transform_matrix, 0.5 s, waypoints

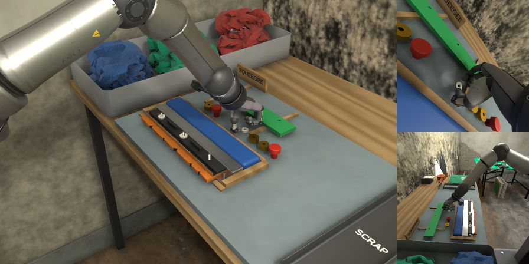R 625 -129 22, 0 0 -100, 100 0 0, 13, tips 14 21 91, 14 57 92, 5 37 62, -8 34 55. Base. Camera 85 -756 582, 44 69 -57, 83 -55 -3
matrix: 0.000 1.000 0.000 0.625 1.000 0.000 0.001 -0.129 0.001 0.000 -1.000 0.022; gripper: 0.013; thumb: 0.014 0.021 0.091; index: 0.014 0.057 0.092; middle: 0.005 0.037 0.062; ring: -0.008 0.034 0.055
base: 0.000 0.000 0.000

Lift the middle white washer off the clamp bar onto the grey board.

matrix: 0.196 0.981 -0.009 0.593 0.981 -0.196 0.002 -0.120 0.000 -0.009 -1.000 0.062; gripper: 0.012; thumb: 0.014 0.022 0.091; middle: 0.005 0.036 0.062
